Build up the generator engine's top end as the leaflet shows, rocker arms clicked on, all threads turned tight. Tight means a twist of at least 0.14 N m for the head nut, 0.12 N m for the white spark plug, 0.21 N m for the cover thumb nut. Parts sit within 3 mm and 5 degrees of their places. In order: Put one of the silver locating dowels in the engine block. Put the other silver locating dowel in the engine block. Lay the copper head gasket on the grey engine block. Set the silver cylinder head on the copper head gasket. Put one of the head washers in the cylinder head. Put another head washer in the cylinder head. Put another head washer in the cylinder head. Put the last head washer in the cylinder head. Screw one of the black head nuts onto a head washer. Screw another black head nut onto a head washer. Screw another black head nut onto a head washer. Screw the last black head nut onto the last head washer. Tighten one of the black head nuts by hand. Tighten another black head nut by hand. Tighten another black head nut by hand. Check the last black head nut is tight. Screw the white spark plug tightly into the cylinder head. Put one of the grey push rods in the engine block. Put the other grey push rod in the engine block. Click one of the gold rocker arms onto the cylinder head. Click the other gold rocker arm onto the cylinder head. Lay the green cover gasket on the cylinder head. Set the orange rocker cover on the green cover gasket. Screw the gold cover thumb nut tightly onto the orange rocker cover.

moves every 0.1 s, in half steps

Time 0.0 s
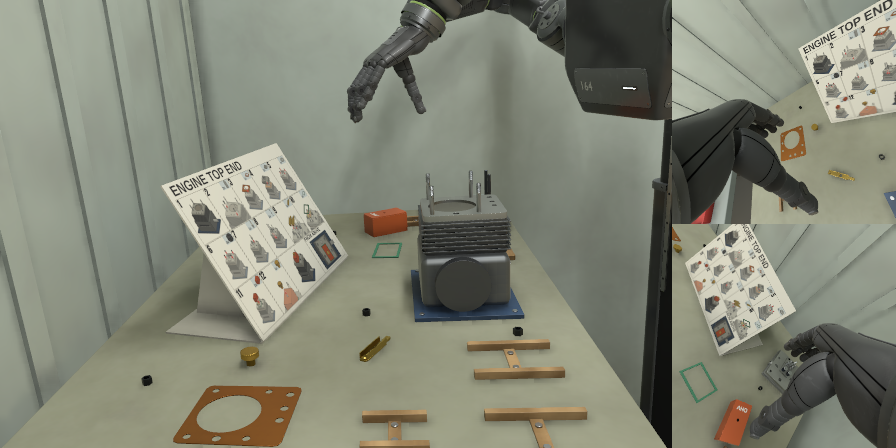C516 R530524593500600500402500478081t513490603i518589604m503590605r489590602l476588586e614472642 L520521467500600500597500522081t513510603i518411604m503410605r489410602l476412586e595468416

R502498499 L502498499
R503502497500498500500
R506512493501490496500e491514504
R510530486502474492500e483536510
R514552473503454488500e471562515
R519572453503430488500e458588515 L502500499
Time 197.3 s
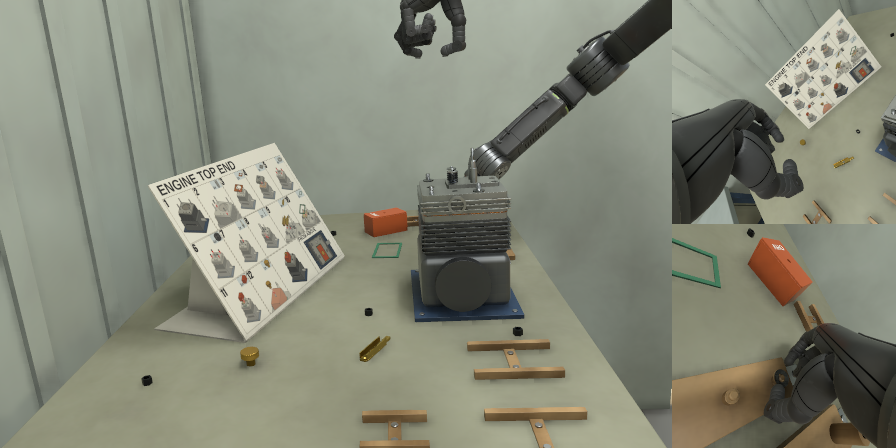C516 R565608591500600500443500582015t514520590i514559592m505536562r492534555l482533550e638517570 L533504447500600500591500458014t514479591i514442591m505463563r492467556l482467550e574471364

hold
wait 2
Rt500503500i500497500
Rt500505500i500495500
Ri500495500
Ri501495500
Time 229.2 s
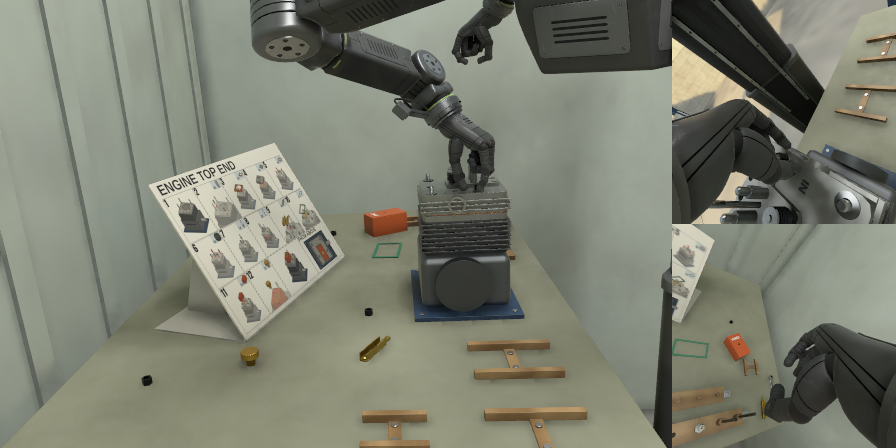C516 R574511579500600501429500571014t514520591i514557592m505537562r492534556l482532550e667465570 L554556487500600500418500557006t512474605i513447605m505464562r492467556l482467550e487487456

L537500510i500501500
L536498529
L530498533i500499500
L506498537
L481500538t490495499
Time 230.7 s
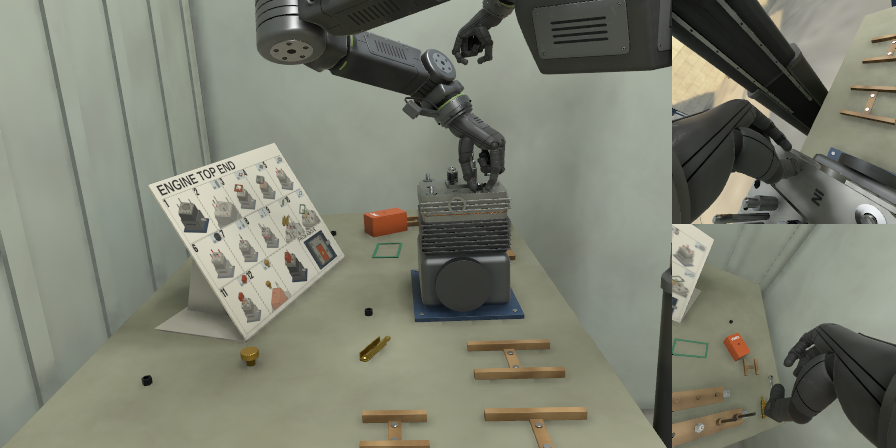C516 R575511579500600500429500571014t514520591i514557592m505537562r492534556l482532550e667465570 L558556488500600500418500558005t515474605i513449605m505463562r492467556l482467550e489488459

L506500539
L482500541t490497500e505496512
L474498520e495490495
L472498490t496498499
L467500468t499500500
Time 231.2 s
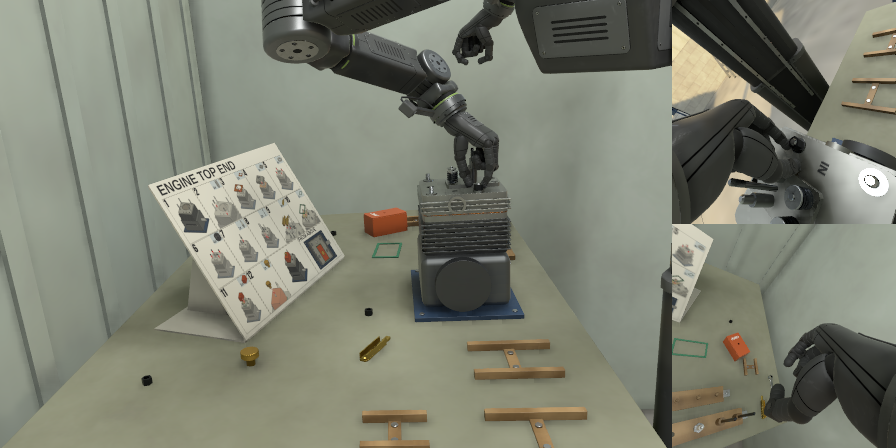C516 R575512580500600500429500571014t514520591i514557592m505537562r492534556l482532550e667465570 L557556494500600500418500558006t512473605i513446605m505463562r492467556l482467550e489487461

L468500460t501500500
L488500453i501506499
L518500459t501500500i501508499
L536500483i500504500
L537498508i500501500
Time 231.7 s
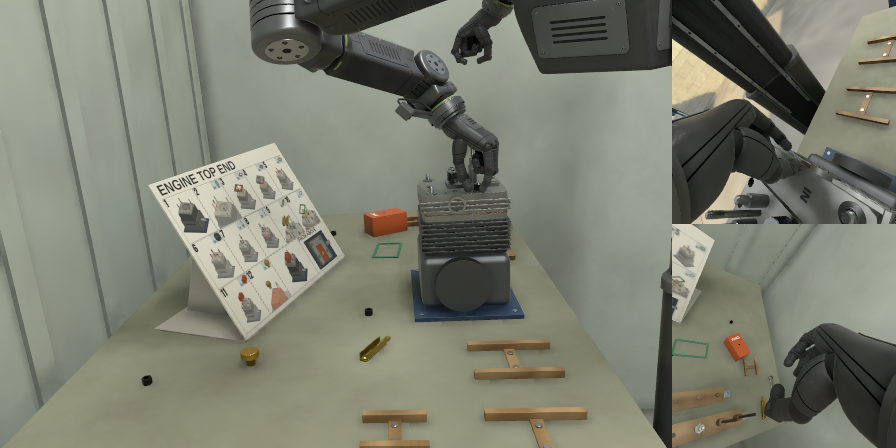C516 R574511579500600500429500571014t514520591i514557592m505537562r492534556l482532550e667465570 L556556487500600500418500558005t513473605i513449605m505464562r492467556l482467550e487487456

L534498526i500499500
L530498533e520502541
L506498537t495497499
L483498539t490494499
L472498517t490493498
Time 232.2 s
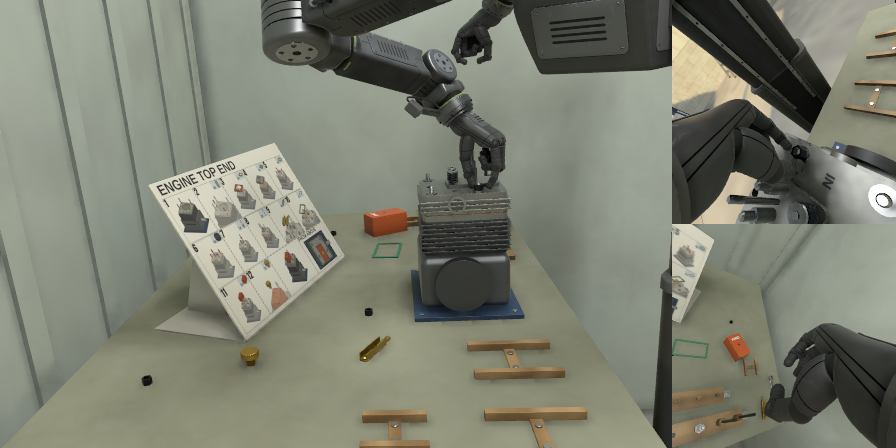C516 R574511579500600500429500571014t514520591i514557592m505537562r492534556l482532550e667465570 L559556492500600500418500558008t516476605i513448605m505463562r492467556l482467550e490488462

L472500490t498498499
L479500478t501500500
hold
Li500505499
Li501507499
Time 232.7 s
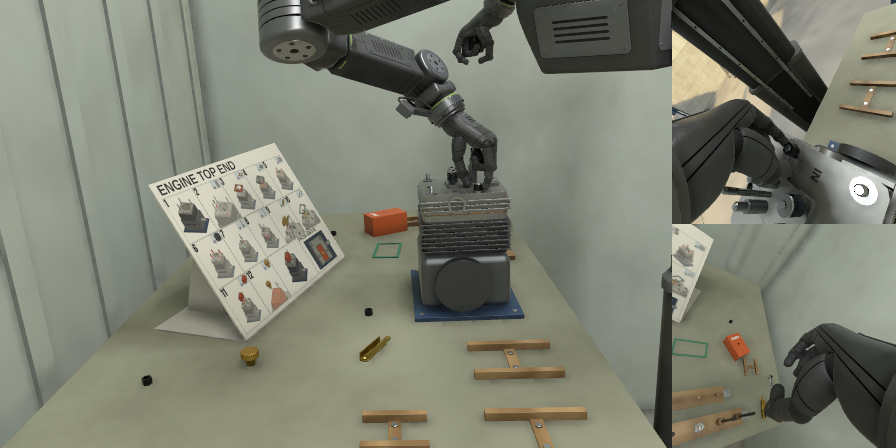C516 R575511579500600500429500571014t514520591i514557592m505537562r492534556l482532550e667465570 L556556492500600500418500558008t512473604i512442606m505463562r492467556l482467550e489488459

Li501509498
Li501509498
Li502510498
Li502511498
L496498499i502512497
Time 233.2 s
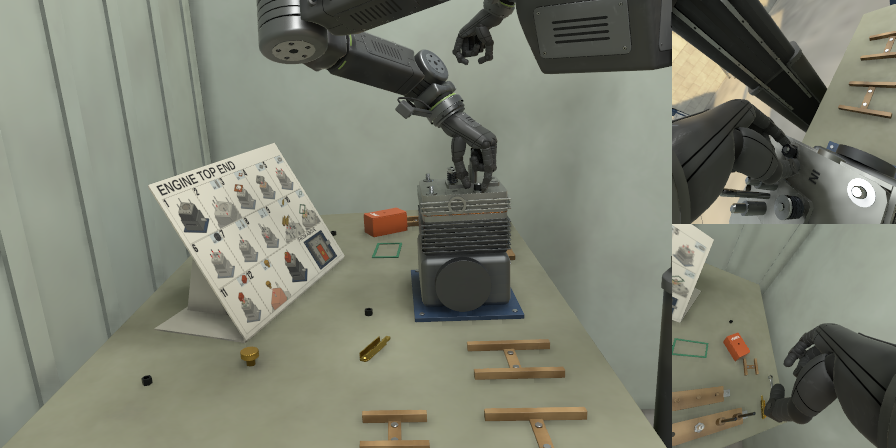C516 R575511580500600500429500571014t514520591i514557592m505537562r492534556l482532550e667465570 L556556491500600500418500558007t512473604i513443606m505463562r492467556l482467550e488488459

L496484499i501512497
L496466499i501513497
L494448500502498501500i501514496
L490442497500494500500e487462486
L478454490500484500500i500498501
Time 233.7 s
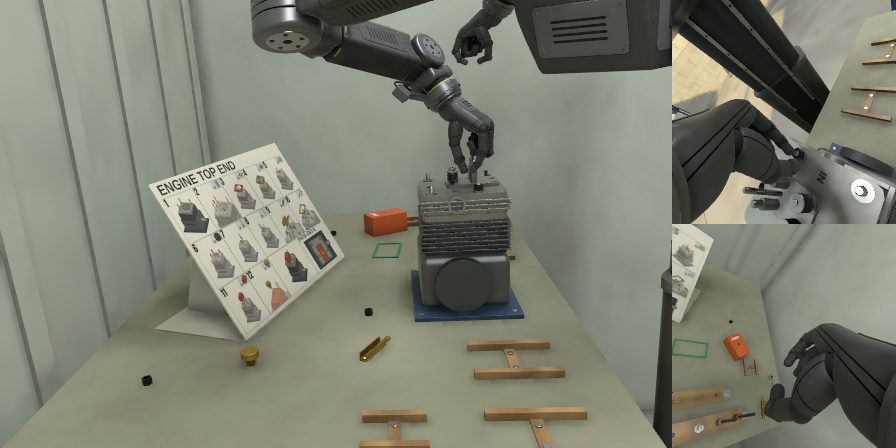C516 R575511580500600500429500571014t514520591i514557592m505537562r492534556l482532550e667465570 L554548492500600500417500556000t512473604i514457603m505463562r492467556l482467550e487484458

L463472483500470500500i499492502
L440488475500454500500i499492502
L424494468500440500500i499495501
L410498465500430500500
L404498463500424500500e482486350
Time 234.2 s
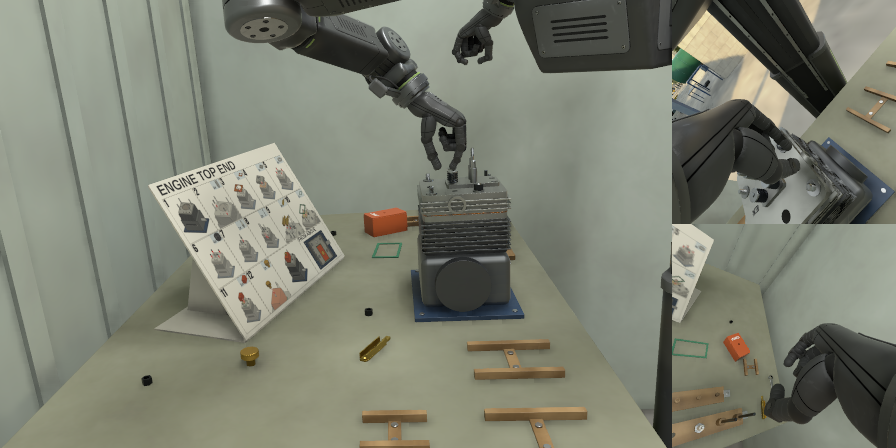C516 R575511579500600500429500571014t514520591i514557592m505537562r492534556l482532550e667464570 L541546487500600500403500524005t512473604i513448605m505463562r492467556l482467550e482480439

L402500462500422500500e494484351
L402500462500422500500e505482356
L402500462500422500500
L402500462500422500500
L401500462499422502500
